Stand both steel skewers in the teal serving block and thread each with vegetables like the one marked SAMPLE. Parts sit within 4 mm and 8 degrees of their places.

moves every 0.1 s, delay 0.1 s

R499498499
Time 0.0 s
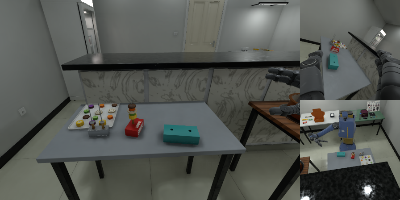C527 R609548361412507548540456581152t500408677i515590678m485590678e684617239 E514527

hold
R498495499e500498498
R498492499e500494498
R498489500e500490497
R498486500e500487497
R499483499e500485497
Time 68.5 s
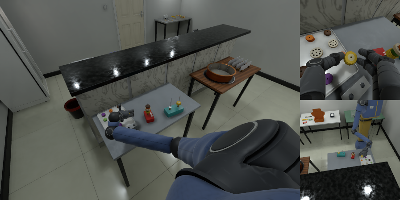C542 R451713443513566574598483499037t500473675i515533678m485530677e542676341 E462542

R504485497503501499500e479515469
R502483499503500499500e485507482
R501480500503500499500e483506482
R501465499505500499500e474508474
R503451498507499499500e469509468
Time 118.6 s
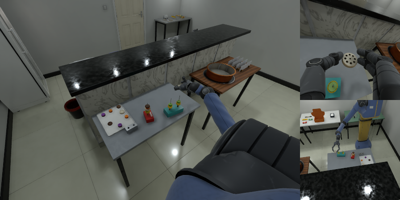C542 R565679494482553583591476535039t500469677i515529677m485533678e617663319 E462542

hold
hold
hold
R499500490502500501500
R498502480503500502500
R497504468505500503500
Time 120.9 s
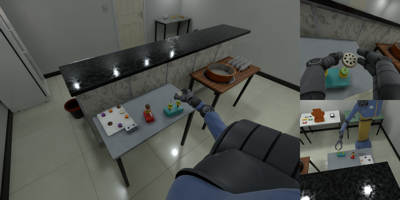C542 R563687475479542589592478532039t500469677i515529677m485533678e616673294 E462542

R500501498
hold
hold
hold
R499508499
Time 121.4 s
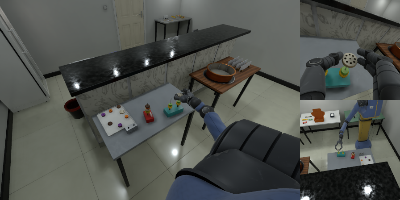C542 R563688475479542589592478532039t500469677i515529677m485533678e615673293 E462542

R499519499
R500527498e495504497
R500530498
R501524498
R500515498
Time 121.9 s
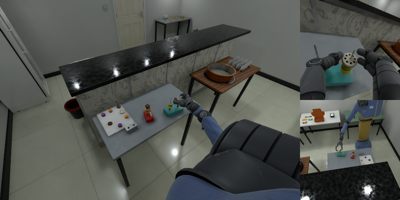C542 R563701475479542588592478532039t500469677i515529677m485533678e613675292 E462542

R500506498
hold
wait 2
R499499499t500501500m500498500
Rt500499500m500499500
Rt500499500i500502500m500502500
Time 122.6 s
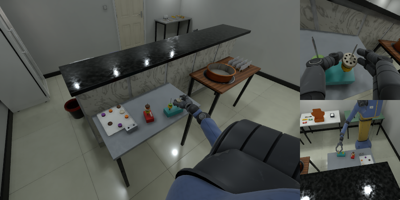C542 R563704475479541589592478532040t500469677i515529677m485533678e611676291 E462542

R501497497t500497500i500503500m500503500
R504495490t500496500i500505500m500504500
R507493482t500493500i500507500m500506500
R510488474m500502500e514495480
R511481471i500504501e517493477
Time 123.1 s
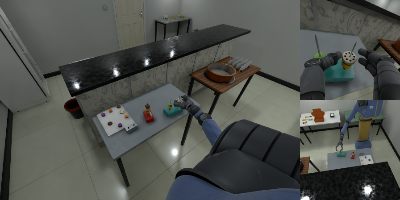C542 R565703470479542589592478532052t500462677i515535677m485539678e615675284 E462542

R507471480500501500500e512494488
R498462492499503500500e506496502
R478465499497505499500e494502514
R459473502497506499500e480509521
R448484502497506499500e471514522
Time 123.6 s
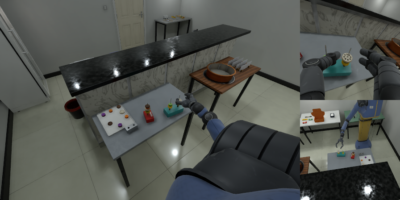C542 R564688463483544588593479528055t500460677i515538678m485539678e616674283 E462542

R445492501497505499500e467515523
R444497501497505499500e466514524
R445498501497505499500e467511526
R445498501497505499500e469507529
R444498501498504499500e472503533
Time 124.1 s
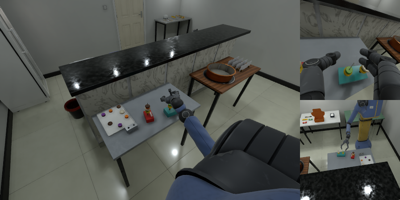C542 R535684465493549587596478520055t500460677i515538678m485538678e600682295 E462542

R444498501498504500500e475500538
R445498501498505500500e475496544
R445498502498505500500e473493548
R445498502499505500500e468491549
R445498501499505500500e461491547
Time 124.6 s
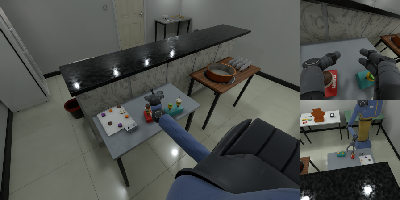C542 R504684466501553585597478513055t500460677i515538678m485538678e586680318 E462542

R445497500500505500500
R445497500500505500500
R445498500500505500500
R445498501501505500500e437494525
R445499501501506500500e436493520
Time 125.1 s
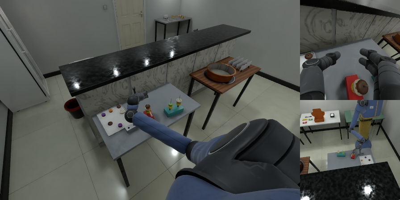C542 R474684467508552585598478504055t500460677i515538678m485538678e560676339 E462542

R445498500501505500500e434493513
R445500500502505500500e435492507
R447506500503505500500e437492502
R451515500503506500500e440493495
R462530499503506500500e444500481
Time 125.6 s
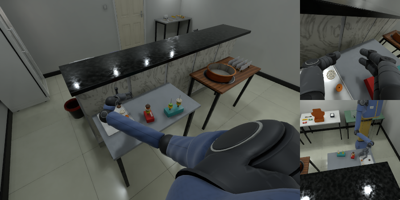C542 R444685468517549586597478494055t500460677i515538678m485538678e525672345 E462542

R475543498503505500500e457503476
R488551497503505501500e473503482
R497553498504504501500e482502488
R501550499503503500500e484501490
R502544498502503500500e483498493
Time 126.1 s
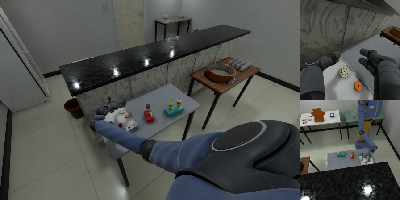C542 R432712469527543586596479480055t500460677i515538678m485538678e501672336 E462542

R501532497501502500500e486497496
R501519498501501500500e491498498
R501507499e495498500
hold
R500498498
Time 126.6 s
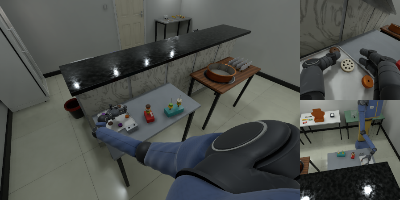C542 R433724469530541586595479477055t500460677i515538678m485538678e497671334 E462542

hold
hold
hold
R500498499
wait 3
R500508499t500501500m500499500
R500517500
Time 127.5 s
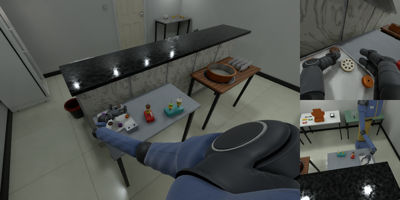C542 R432724469530541586595479477055t500460677i515538678m485538678e497671334 E462542

R500517499
R500512499
R501506498
hold
hold
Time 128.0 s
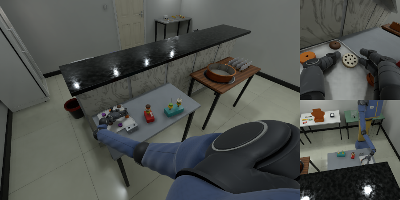C542 R432733469530541586595480477054t500461677i515538678m485538678e495671333 E462542

R500499499
hold
Rt500500499
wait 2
Rt500504500i500495500m500495500
Ri500494500
Ri500494500m500494500
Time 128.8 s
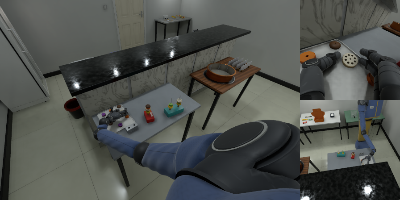C542 R432733469530541586595480477052t500462676i515537678m485537678e494671333 E462542

Rt500504501i500494500m500494500
Rt500504501
Rt500502499i500499499m500498499
Rt500504498i500498499m500496498
hold
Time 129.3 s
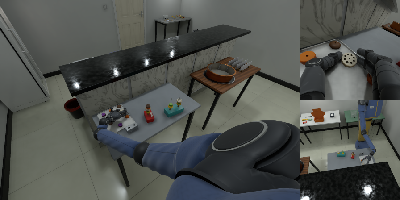C542 R432733469530541586595480477042t500466677i515529678m485532679e495671333 E462542

Rm500495499
hold
Rt500505499i500498499m500494499
hold
Ri500498500
R500496499m500493499
R500491499
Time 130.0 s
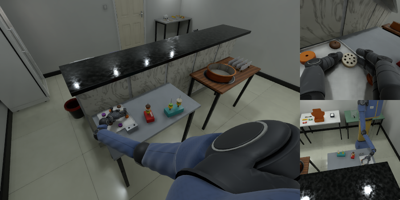C542 R432733469530541586595479477039t500468676i515526677m485532678e494671333 E462542

R501485499i500499500
R507475501e512501507
R514468504e521503509
R527469508e529505510
R538471512499500500500
